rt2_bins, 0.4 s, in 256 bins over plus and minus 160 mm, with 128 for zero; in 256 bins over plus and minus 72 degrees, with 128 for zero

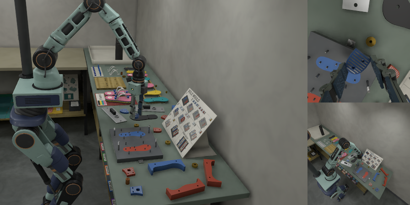R 479 -100 847, 0 -1 -100, 76 65 -1, 50. Base. Camera 169 -1477 1559, 25 87 -41, 97 -24 8

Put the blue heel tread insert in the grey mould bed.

0 107 108 128 128 127 84 180 128 128 128
